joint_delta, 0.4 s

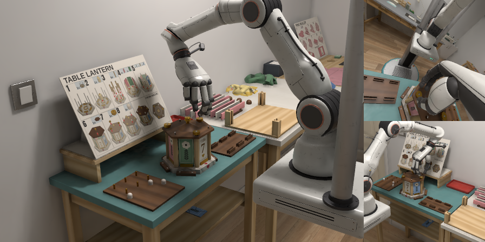R joints 9 34 78 -40 131 144, 547 -69 194, 0 0 -100, -93 38 0, 30, tips 21 41 176, 34 92 178, 9 92 178, -14 57 92, -31 56 83. Torso joints 530. Base. Camera -337 1160 720, 58 -73 -35, -79 -61 -3

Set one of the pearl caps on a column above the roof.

R500500501500500500527t500469503i495536503m499474466r500500502l501500501 B500500500
